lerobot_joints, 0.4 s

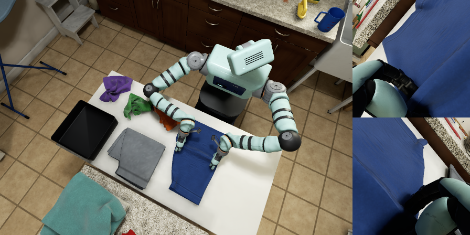R joints 74 51 -64 117 70 -103 113, 529 -103 815, 0 -1 -100, 100 0 0, 45, tips 12 6 105, 18 64 106, 3 63 105. L joints 119 51 -119 118 65 -65 131, 528 111 816, 1 0 -100, -100 -1 -1, 37, tips 13 -13 104, 18 -59 105, 4 -66 105. Torso joints 156. Base. Camera 809 -4 2014, -34 -16 -93, -46 89 1
{"right_j1.pos": 74.3, "right_j2.pos": 50.6, "right_j3.pos": -64.0, "right_j4.pos": 117.3, "right_j5.pos": 70.3, "right_j6.pos": -103.4, "right_j7.pos": 112.9, "right_grip.pos": 55, "right_thumb_x.pos": 12.3, "right_thumb_y.pos": 6.4, "right_thumb_z.pos": 104.8, "right_index_x.pos": 17.5, "right_index_y.pos": 63.8, "right_index_z.pos": 105.6, "right_middle_x.pos": 3.3, "right_middle_y.pos": 63.4, "right_middle_z.pos": 105.2, "left_j1.pos": 119.4, "left_j2.pos": 51.1, "left_j3.pos": -119.2, "left_j4.pos": 118.3, "left_j5.pos": 65.3, "left_j6.pos": -65.3, "left_j7.pos": 131.4, "left_grip.pos": 46, "left_thumb_x.pos": 12.5, "left_thumb_y.pos": -13.2, "left_thumb_z.pos": 104.5, "left_index_x.pos": 17.6, "left_index_y.pos": -59.2, "left_index_z.pos": 105.5, "left_middle_x.pos": 3.8, "left_middle_y.pos": -66.1, "left_middle_z.pos": 105.1, "t1.pos": 155.7, "forward.pos": 0.0, "left.pos": 0.0, "turn_left.pos": 0.0}

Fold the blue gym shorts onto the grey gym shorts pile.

{"right_j1.pos": 74.1, "right_j2.pos": 50.5, "right_j3.pos": -64.2, "right_j4.pos": 117.2, "right_j5.pos": 70.2, "right_j6.pos": -103.2, "right_j7.pos": 112.9, "right_grip.pos": 46, "right_thumb_x.pos": 12.3, "right_thumb_y.pos": 6.1, "right_thumb_z.pos": 104.8, "right_index_x.pos": 17.5, "right_index_y.pos": 54.7, "right_index_z.pos": 105.7, "right_middle_x.pos": 3.3, "right_middle_y.pos": 56.0, "right_middle_z.pos": 105.2, "left_j1.pos": 119.3, "left_j2.pos": 51.0, "left_j3.pos": -119.3, "left_j4.pos": 118.2, "left_j5.pos": 65.4, "left_j6.pos": -65.1, "left_j7.pos": 131.3, "left_grip.pos": 18, "left_thumb_x.pos": 12.6, "left_thumb_y.pos": -19.5, "left_thumb_z.pos": 104.6, "left_index_x.pos": 17.6, "left_index_y.pos": -50.9, "left_index_z.pos": 105.6, "left_middle_x.pos": 3.8, "left_middle_y.pos": -58.8, "left_middle_z.pos": 105.1, "t1.pos": 155.4, "forward.pos": 0.0, "left.pos": 0.0, "turn_left.pos": 0.0}
